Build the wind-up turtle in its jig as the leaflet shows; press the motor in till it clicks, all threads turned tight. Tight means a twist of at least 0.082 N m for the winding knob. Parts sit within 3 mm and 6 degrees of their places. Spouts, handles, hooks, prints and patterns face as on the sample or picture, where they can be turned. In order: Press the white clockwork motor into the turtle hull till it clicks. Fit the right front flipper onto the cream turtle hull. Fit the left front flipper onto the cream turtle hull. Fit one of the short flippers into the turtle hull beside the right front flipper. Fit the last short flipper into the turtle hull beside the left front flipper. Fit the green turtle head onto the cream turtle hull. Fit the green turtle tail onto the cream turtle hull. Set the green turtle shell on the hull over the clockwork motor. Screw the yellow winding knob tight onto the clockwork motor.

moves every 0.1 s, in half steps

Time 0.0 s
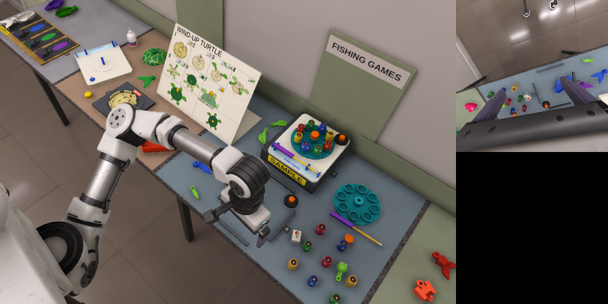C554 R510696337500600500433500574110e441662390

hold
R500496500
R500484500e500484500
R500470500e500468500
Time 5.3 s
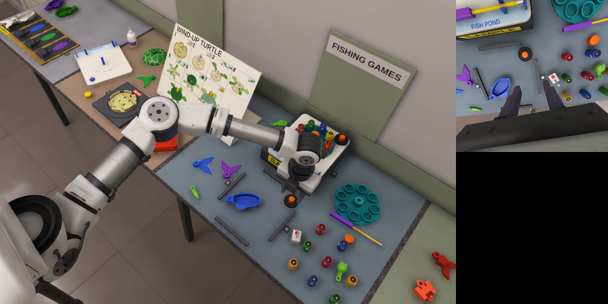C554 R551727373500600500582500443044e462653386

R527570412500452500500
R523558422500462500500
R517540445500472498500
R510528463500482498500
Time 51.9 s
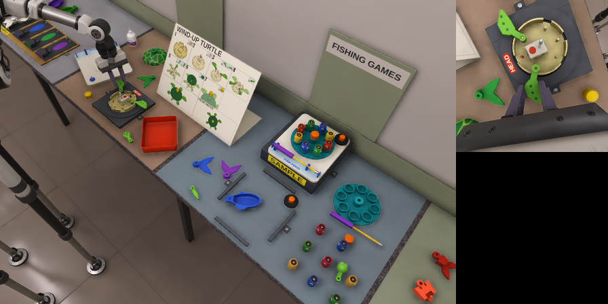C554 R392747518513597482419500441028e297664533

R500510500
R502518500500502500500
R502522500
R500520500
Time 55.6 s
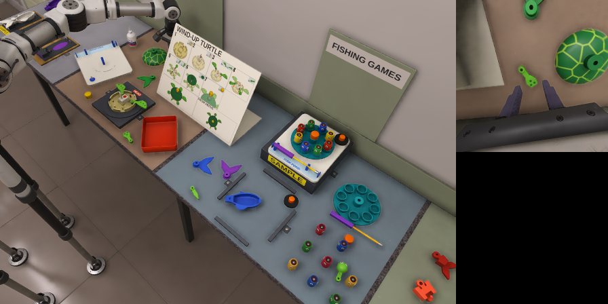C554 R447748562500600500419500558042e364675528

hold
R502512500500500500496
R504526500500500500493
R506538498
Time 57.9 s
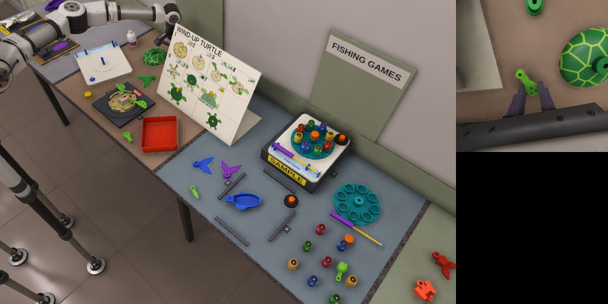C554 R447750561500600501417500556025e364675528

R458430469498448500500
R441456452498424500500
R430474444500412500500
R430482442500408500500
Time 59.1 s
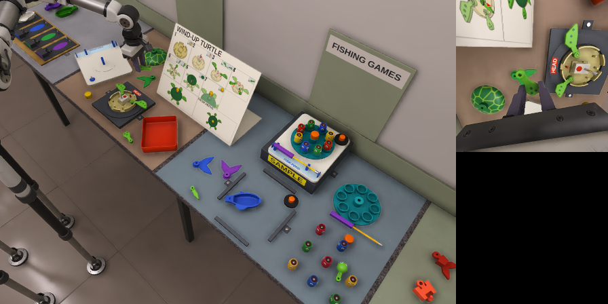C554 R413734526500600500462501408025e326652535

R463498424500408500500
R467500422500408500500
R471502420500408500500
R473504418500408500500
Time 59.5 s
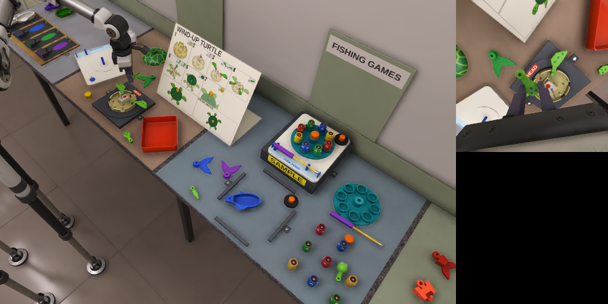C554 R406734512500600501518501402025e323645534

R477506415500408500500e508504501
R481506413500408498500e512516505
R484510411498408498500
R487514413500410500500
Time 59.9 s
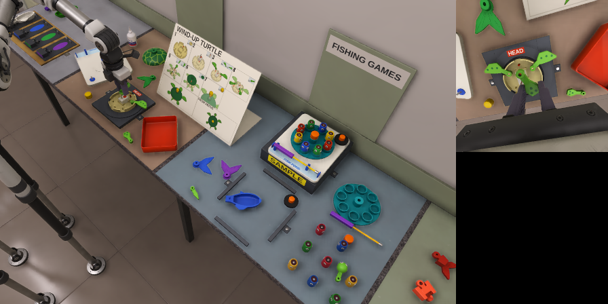C554 R401736492500600500579500438025e327646534

R489534427500424500500
R493554444500442500500
R496556468498466500500
R499542488
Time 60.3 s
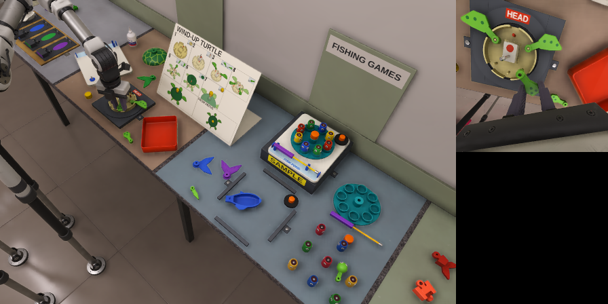C554 R399745480500600500597500476025e336649534

R500522498
R500508500
hold
hold
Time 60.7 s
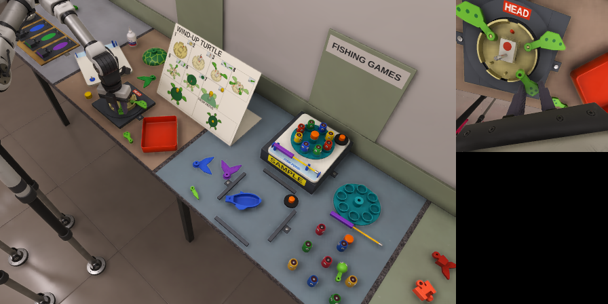C554 R399748480500600500597500477025e337651534

R496510498500502500500
R494518496500504500500
R496522498
R500520500
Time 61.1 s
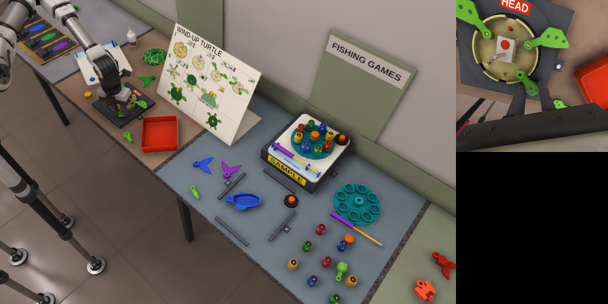C554 R398751480500600500597500475025e338653535

R500518500
R500516500
R500510500
hold
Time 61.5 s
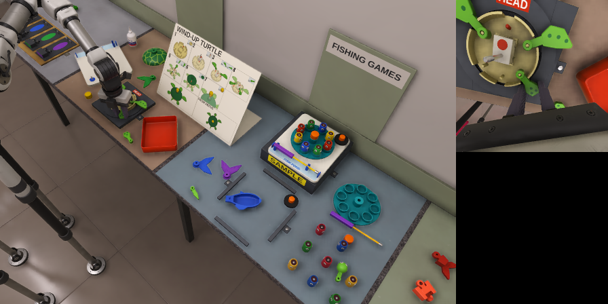C554 R398753480500600500597500475025e339655535

hold
R498504500500500500510
R498504500500500500509
hold
R500502500
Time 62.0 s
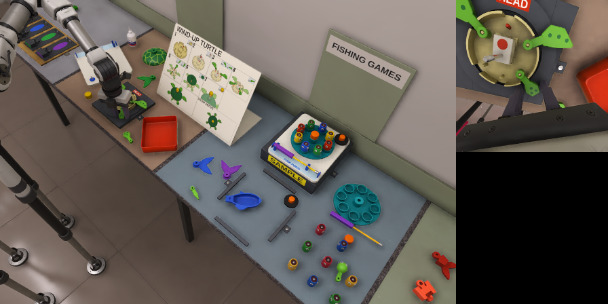C554 R398754480500600500597500475035e338655535

hold
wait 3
R500484498500508500500
R501466492500522500503
R507466482500550500500
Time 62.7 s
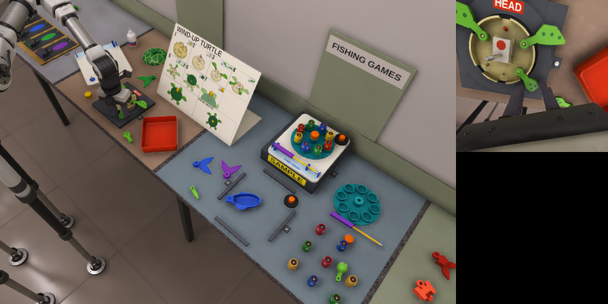C554 R398749478500600500594500465034e338653535

R510480469500576500507
R514492463500592500500
R514498463500596500500
R512498463500596500500
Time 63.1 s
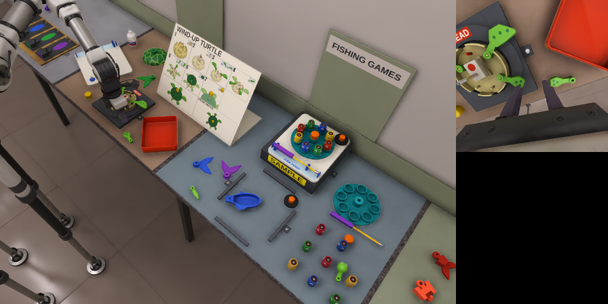C554 R401748472500600500561500421041e345651533

R512500463500594500500
R512500463500594500500
R512502463500594500500
R512502463500596500500
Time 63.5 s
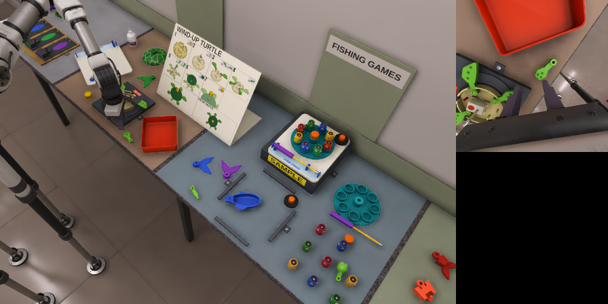C554 R403748464500600500498500400041e354650530

R512502463500592500500
R510502471500576502500
R507502480500554502500
R503502490500530500500
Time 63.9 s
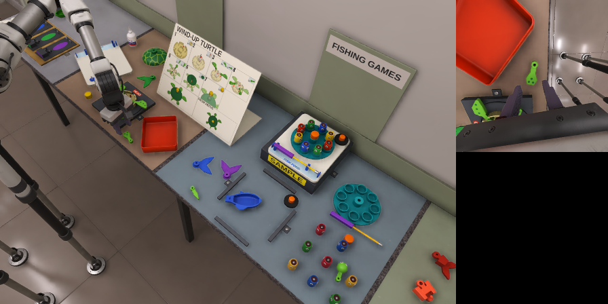C554 R405748458500600500444500417041e361650527

hold
hold
hold
R502512500500498500497
R502526500500496500494
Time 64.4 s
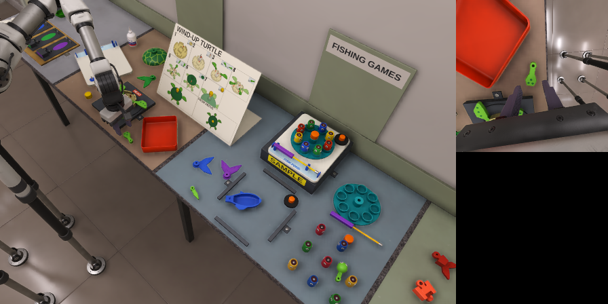C554 R405749458500600500443500418041e361651527

R502536502
R502538502500498500500
R502532500
R502522500
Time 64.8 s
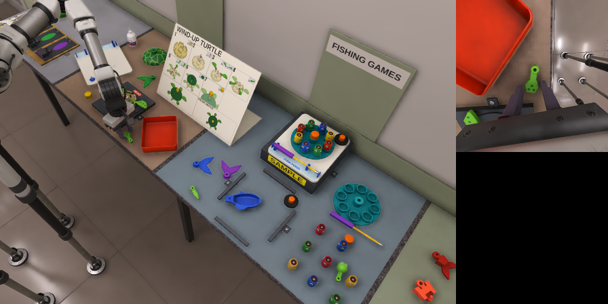C554 R406756458500600500444500417035e364656527

R500512500
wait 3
R500500500500500500491
hold
hold
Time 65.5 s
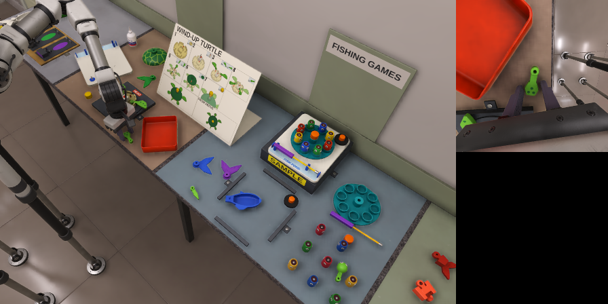C554 R406758458500600500444500417035e364657527

hold
hold
R500500500500500500491
hold
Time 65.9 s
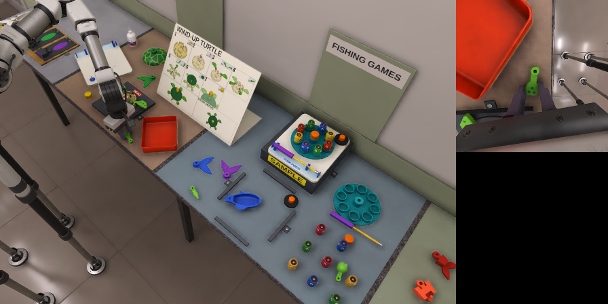C554 R406758458500600500444500417025e364657527

hold
hold
R500500500500500500491
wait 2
R500482500
R500462502500498500500
R493442514500492500500
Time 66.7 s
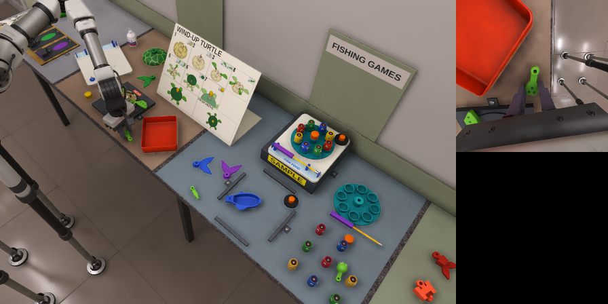C554 R406756458500600500444500417025e363654527

R484434529500482500500
R470448562500466500500
R455472587500450500500
R442490602500442500500
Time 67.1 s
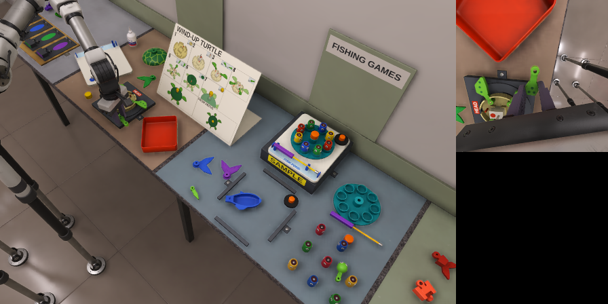C554 R400744469500600500464500407025e346646531

R436500600500438500500e357514527
R430508595500438500500e357524517
R427512585500440500500e368514502
R430514572500446502500
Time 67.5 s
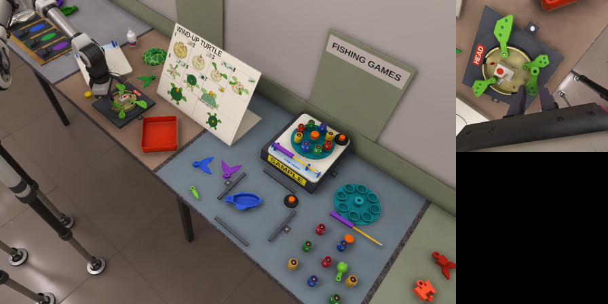C554 R386745489501600500507500400025e317648534

R441512558500456502500
R458510541500468500500
R474508526502480500500
R487504513502490500500
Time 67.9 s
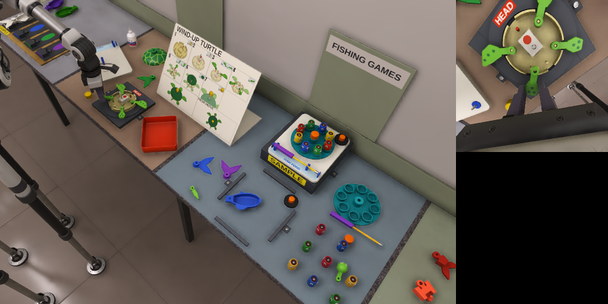C554 R377747498500600500532500405025e303647532

hold
hold
hold
R502510504500504500500
R504520506500508500500
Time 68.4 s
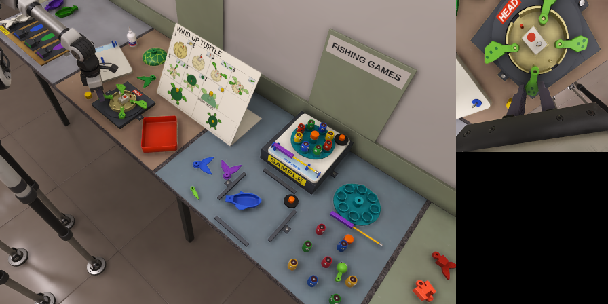C554 R376748499500600501532500405025e303647532

R504524504
R502520502
R500518500
R500516500
